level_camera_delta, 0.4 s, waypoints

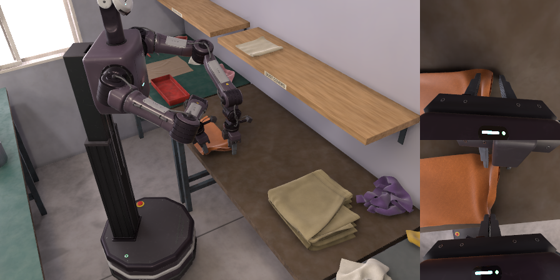R -98 1140 1464, 21 97 10, 44 0 -90, 2. L 27 1163 1493, -2 100 4, 31 5 -95, 42. Base. Camera 1176, -4 59 80, 100 7 0

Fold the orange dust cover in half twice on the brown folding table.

R500500500500500500503 L499502504501500500487 B500500500
